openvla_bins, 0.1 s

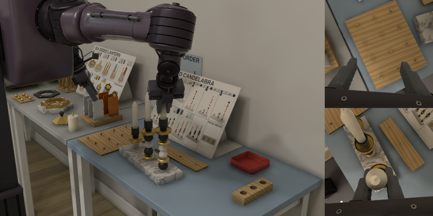R 3 4 1317, -8 66 74, 98 -6 16, 20. L -285 -53 1646, 44 82 37, 16 33 -93, 70. Base. Camera 709, 0 -94 -34

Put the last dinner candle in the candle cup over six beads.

128 128 128 128 128 127 33 128 128 128 128 128 128 163 128 128 128
